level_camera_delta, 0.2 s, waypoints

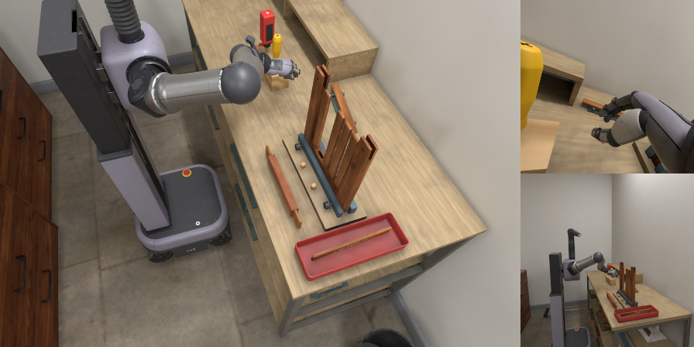R 100 755 888, 34 86 39, 94 -29 -18, 19, tips 13 23 105, 20 55 106, 6 55 105, -8 34 55. Base. Camera 877, 1 84 55, 100 -1 0

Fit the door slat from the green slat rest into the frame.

R500500499500500500501t500499500i500500500m500500500r500500500 B507516498
